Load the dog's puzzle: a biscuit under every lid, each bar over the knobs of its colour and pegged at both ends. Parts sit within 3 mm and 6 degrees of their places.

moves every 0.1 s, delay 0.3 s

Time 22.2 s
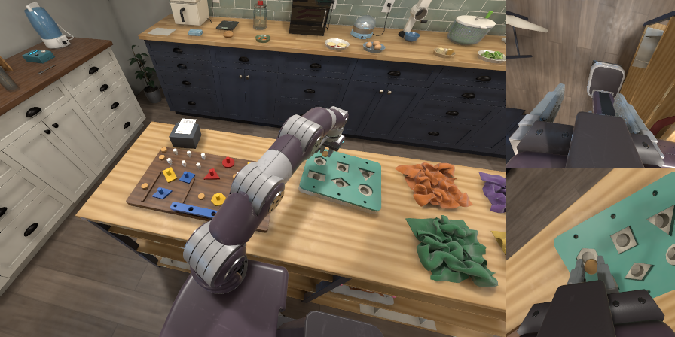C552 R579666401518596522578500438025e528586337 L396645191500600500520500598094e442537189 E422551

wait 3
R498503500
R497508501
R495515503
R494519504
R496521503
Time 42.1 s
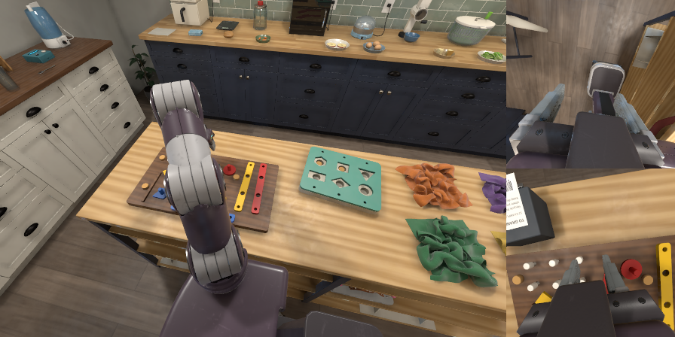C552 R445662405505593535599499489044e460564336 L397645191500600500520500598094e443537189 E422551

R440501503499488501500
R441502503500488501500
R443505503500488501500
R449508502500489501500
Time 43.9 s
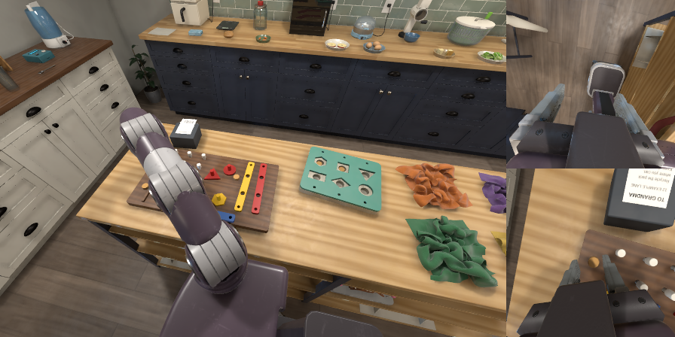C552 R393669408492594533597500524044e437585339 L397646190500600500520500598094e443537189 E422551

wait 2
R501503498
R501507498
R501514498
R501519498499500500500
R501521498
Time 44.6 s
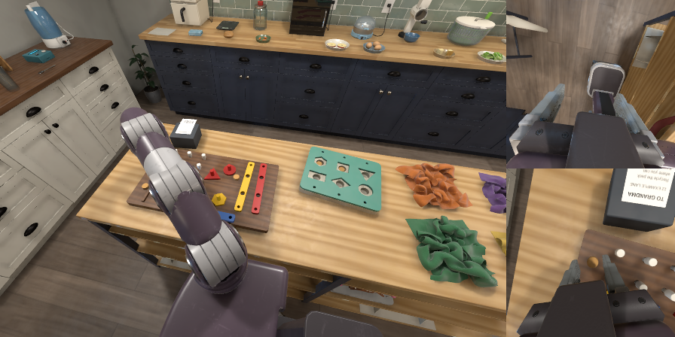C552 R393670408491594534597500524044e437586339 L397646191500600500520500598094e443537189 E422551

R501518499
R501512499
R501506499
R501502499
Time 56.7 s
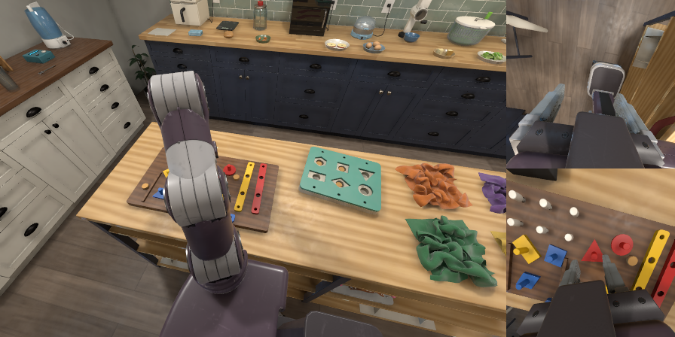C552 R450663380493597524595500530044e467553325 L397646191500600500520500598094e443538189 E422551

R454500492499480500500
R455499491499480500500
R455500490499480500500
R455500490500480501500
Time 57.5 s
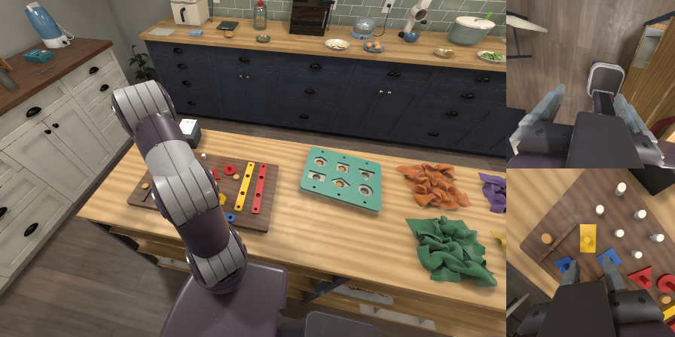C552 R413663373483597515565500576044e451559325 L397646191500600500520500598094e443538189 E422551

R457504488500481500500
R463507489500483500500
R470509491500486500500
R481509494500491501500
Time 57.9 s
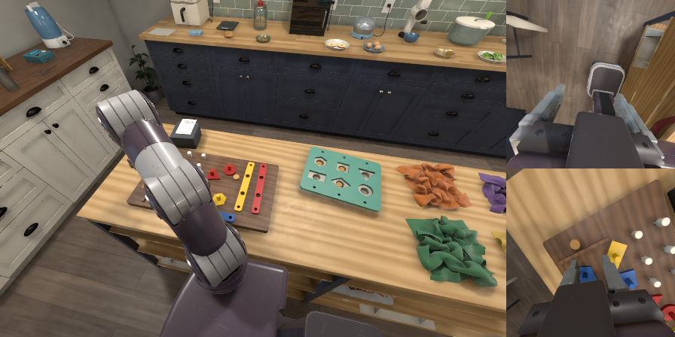C552 R395665369481598509542500591044e442564325 L397646191500600500520500598094e443538189 E422551

R490508496500495501500
R496504498
hold
hold
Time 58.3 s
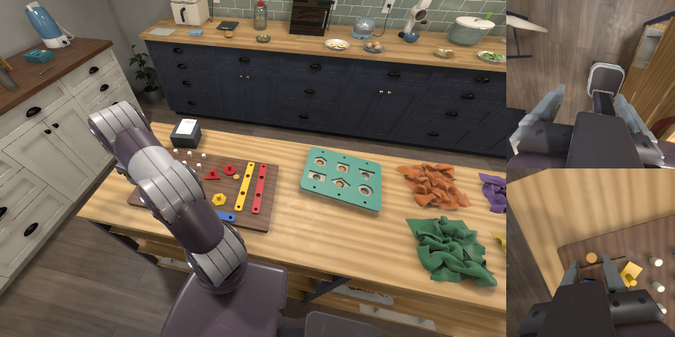C552 R386669366480598506528500596044e436569326 L397646191500600500520500598094e444538189 E422551

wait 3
R502499499
hold
R502499499
hold
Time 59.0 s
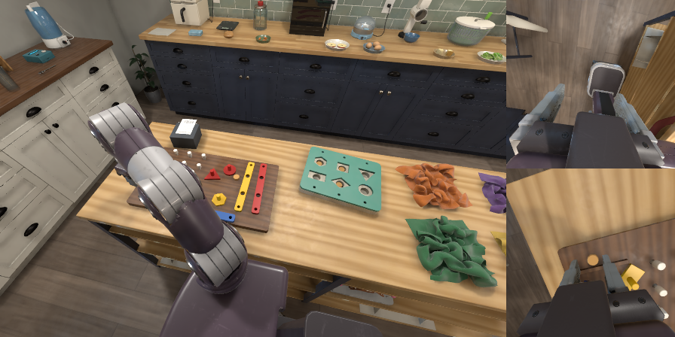C552 R385669366480598506528500596044e436570326 L397646191500600500520500598094e444538189 E422551

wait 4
R501503499
R502508499
R503515500
R503518500500499500500
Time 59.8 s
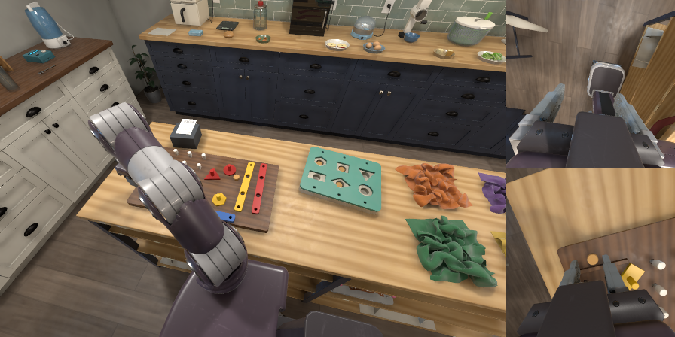C552 R385669366480598506528500596044e436570326 L397646191500600500520500598094e443538189 E422551

R502520500
R501518500
R501512499
R501506499
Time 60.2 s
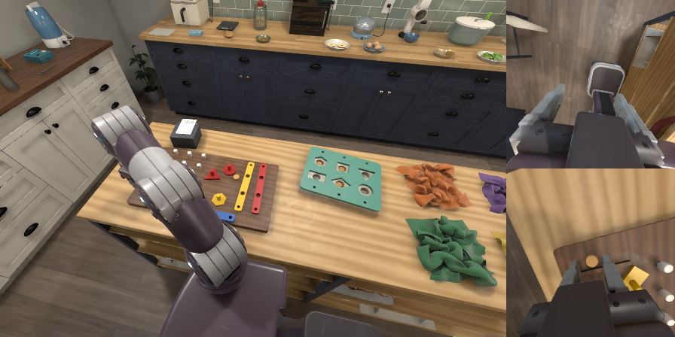C552 R386676366480598505527500596044e435574328 L397646191500600500520500598094e444538189 E422551

R501502499
R501500499
hold
hold
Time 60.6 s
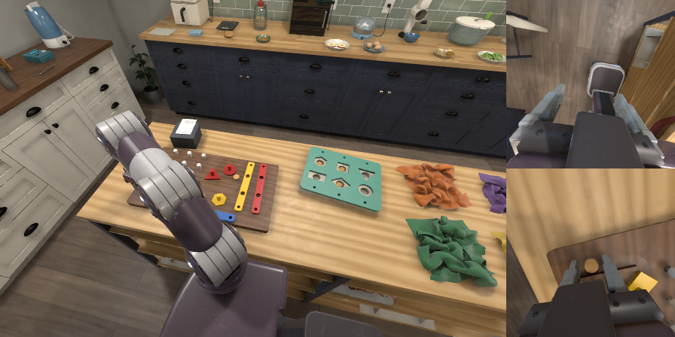C552 R386681366480598505527500596044e434577329 L397646191500600500520500598094e444538189 E422551

R501499499500500500478
hold
hold
hold
hold
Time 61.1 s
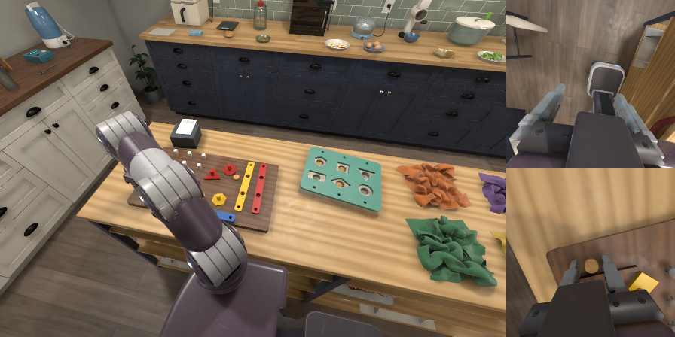C552 R386682366480598505527500596026e434577329 L397646191500600500520500598094e444538189 E422551

hold
R501493499
R502485500500501500500
R508473501500502500500
R516465502500505500500
R531464504500509500500
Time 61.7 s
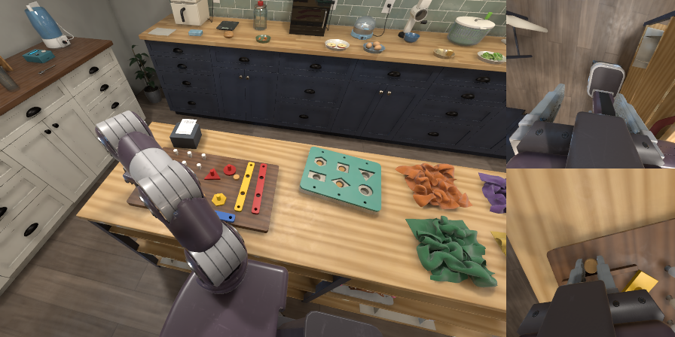C552 R387679366480598505527500596025e435575328 L397646191500600500520500598094e444538189 E422551

R543470506500513500500
R551478507500515499500
R555485508500516499500
R558491508500517499500
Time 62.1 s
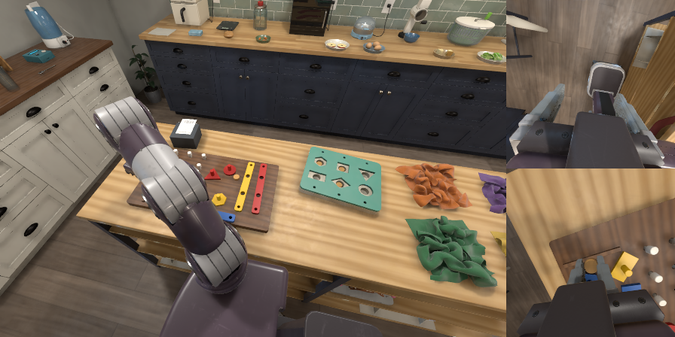C552 R398666369480598508539500592025e444564325 L397646191500600500520500598094e444538189 E422551

R557494508499517499500
R558497508499518499500
R559498508500518499500
R559499508500517499500
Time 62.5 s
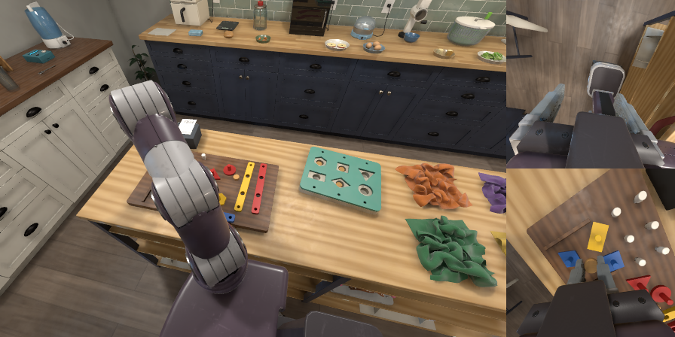C552 R420662372483598512559500581025e456556324 L397646191500600500520500598094e443538189 E422551

R558500508500517499500
R559500508500518499500
R559499508500518499500
R559499507500517499500
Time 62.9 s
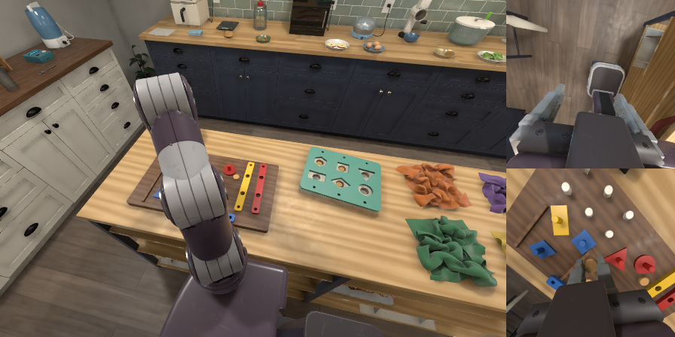C552 R443661376486598515576501564025e467553324 L397646191500600500520500598094e443538189 E422551

R559500507500517499500
R558500507500518499500
R558500508500518499500
R558499508501517499500
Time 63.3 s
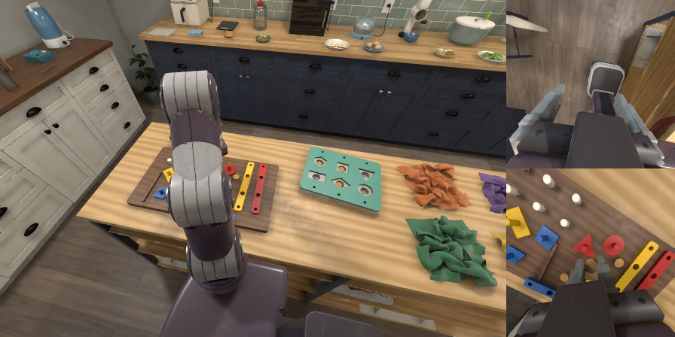C552 R467661380490598518590501544025e477552325 L397646191500600500520500598094e443538189 E422551

R558499507500517499500
R558500507500518499500
R559500508500518499500
R559500508500517499500
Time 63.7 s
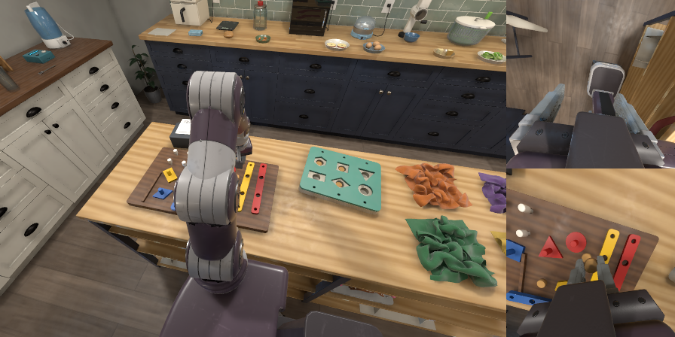C552 R491661383495598520598501521025e488553326 L397646191500600500520500598094e443538189 E422551

R559499507500517499500
R558499507501518499500
R558499507501518498500
R558499507500518499500
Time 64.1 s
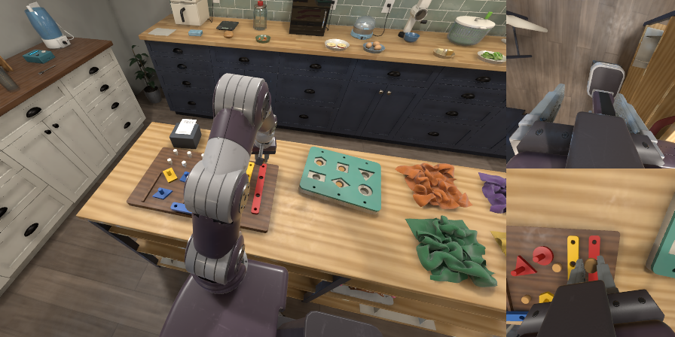C552 R514661387500598520600501496025e498557328 L397646191500600500520500598094e443538189 E422551

R558499507500517499500
R558500507500517499500
R558500507500517499500
R558499507501518499500
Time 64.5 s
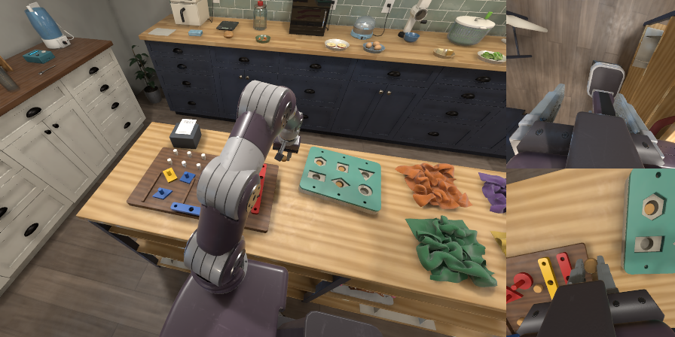C552 R538661390505598519596501472025e509562331 L397646191500600500520500598094e443538189 E422551

R556499506501517499500
R549499505501515499500
R541500504500513499500
R529499503500509499500
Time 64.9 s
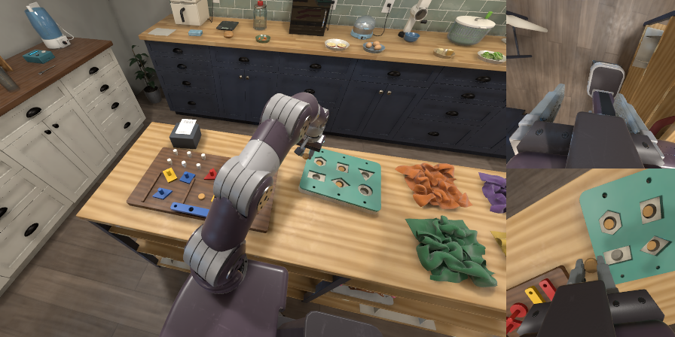C552 R561661393510598518587500450025e520572334 L397646190500600500520500598094e443538189 E422551

R518499502500506499500
R507499501
R502499499501501499500
hold
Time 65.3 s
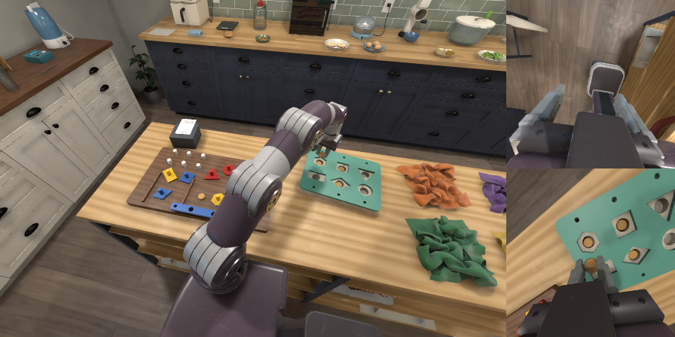C552 R574661395512598516579500439025e526580335 L396645190500600500520500598094e442538189 E422551

hold
hold
R499499500
B497500500
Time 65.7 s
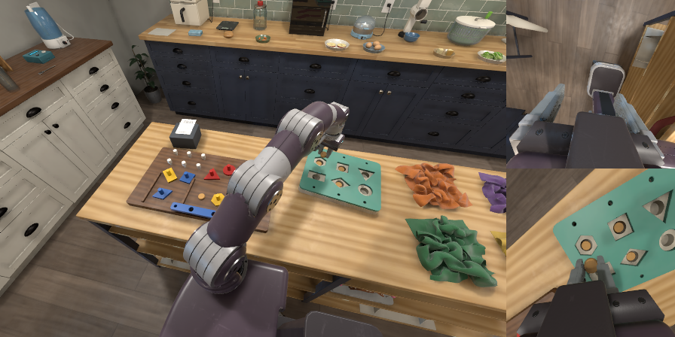C552 R575661395513598516578500438025e527580335 L397646190500600500520500598094e443538189 E422551

B487500500
B473500500
B459500500
B449500500
B441501500
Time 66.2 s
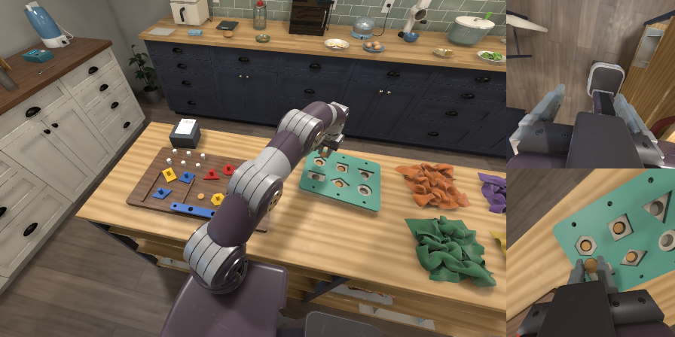C552 R576661395514598516578499438025e531581335 L397646190501600500520500598094e446538188 E422551

B439501500
B440500500
B445500500
B454500500
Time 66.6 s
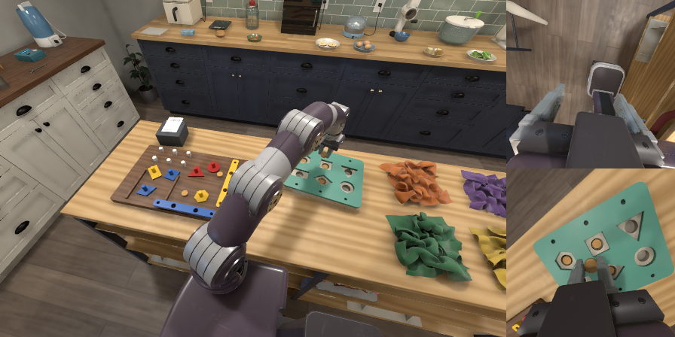C552 R575661395513598516578500438025e530580334 L397645190500600500520500598094e445538188 E422551

B466500500
B479500500
hold
hold
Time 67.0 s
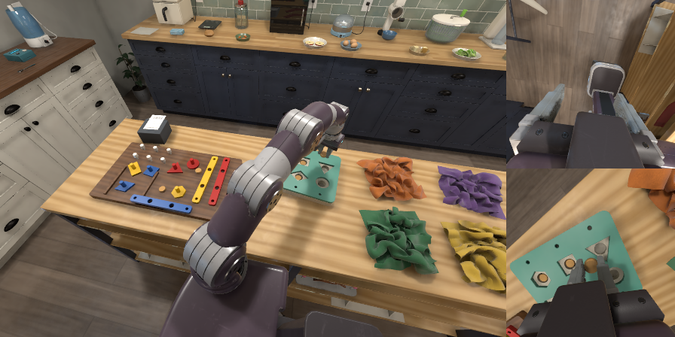C552 R574662395513598516578500438025e526580336 L396645191500600500520500598094e442538189 E422551

hold
hold
hold
hold
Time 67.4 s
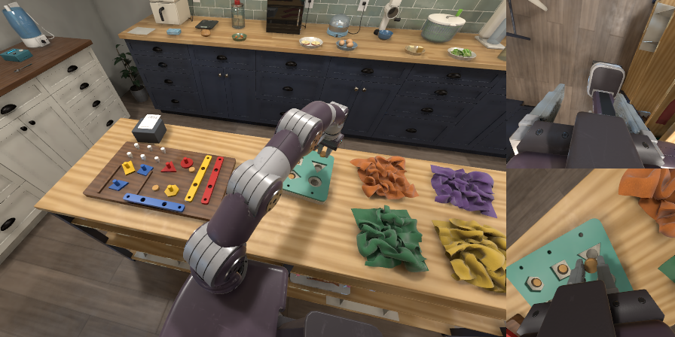C552 R574661395513598516578500438025e527580336 L396646191500600500520500598094e442538189 E422551

hold
hold
R499504499
R500511499
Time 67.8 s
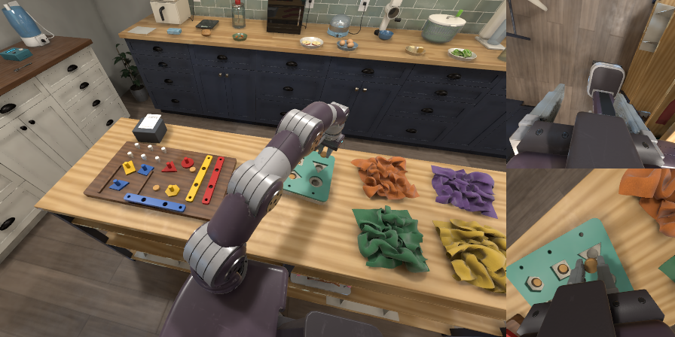C552 R575661395513598516578500438025e526581336 L396645190500600500520500598094e442538189 E422551

R500521499
R500528499
R499525499
R499516499
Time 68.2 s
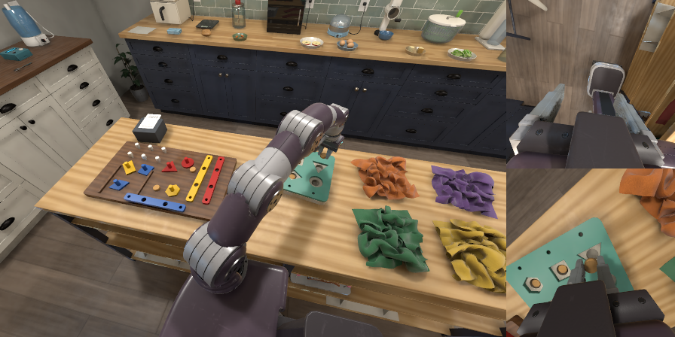C552 R575664395513598516578500438025e528583336 L397646190500600500520500598094e443538189 E422551

R499506499
hold
hold
hold
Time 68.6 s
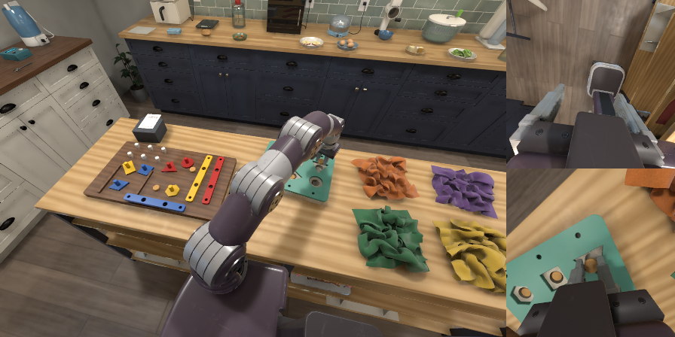C552 R575674395513598516578500438025e529587337 L396645190500600500520500598094e442538189 E422551

hold
hold
hold
R498499500
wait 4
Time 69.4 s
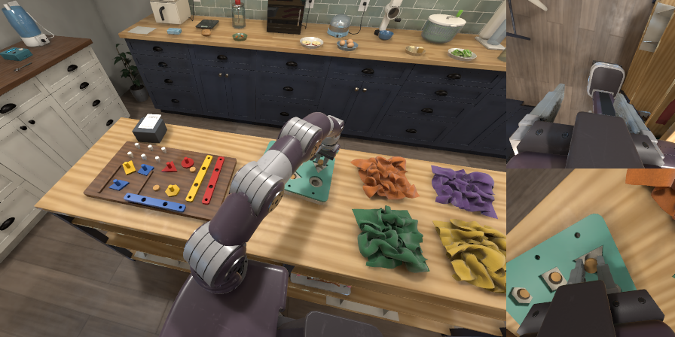C552 R575674395513598516578500438025e528587337 L396646190500600500520500598094e442538189 E422551

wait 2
R499501498
R499504498
R499507497
R500509498
R500508498
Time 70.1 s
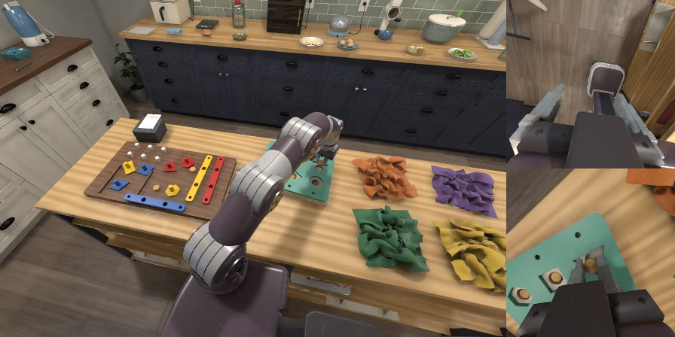C552 R575675395513598516578500438025e529588337 L397646190500600500520500598094e443538189 E422551

R499505499
R499501499
hold
hold
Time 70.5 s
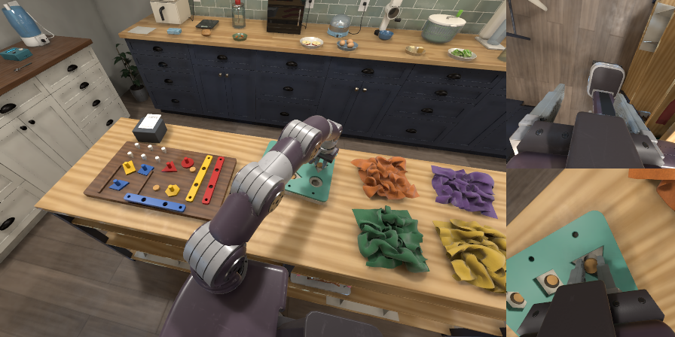C552 R575679395513598516578500438025e529590338 L396646190500600500520500598094e442538189 E422551

R499499499500500500519
hold
hold
hold
hold
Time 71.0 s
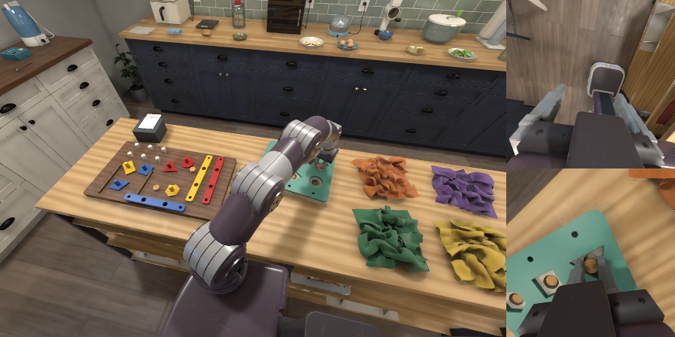C552 R575679394513598516578500438044e529590338 L396646190500600500520500598094e443538189 E422551

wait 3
R499495500500500500460
R500491500501502499460
R500489500503505497467
R500490499505508496500
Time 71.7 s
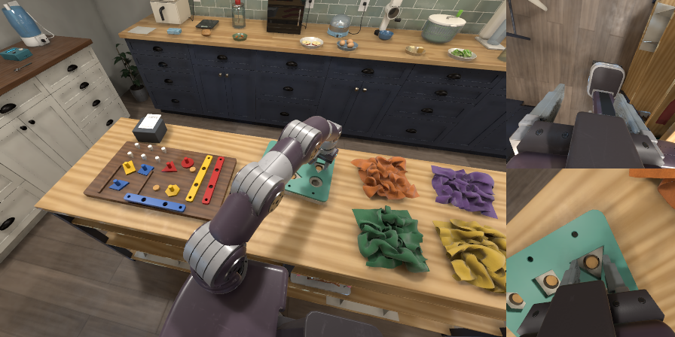C552 R575679394513598516578500438044e529590338 L396646190500600500520500598094e443538189 E422551

R500490500506510495500
R499491500507512494500
R499495499507513492500
R498499498506513492500
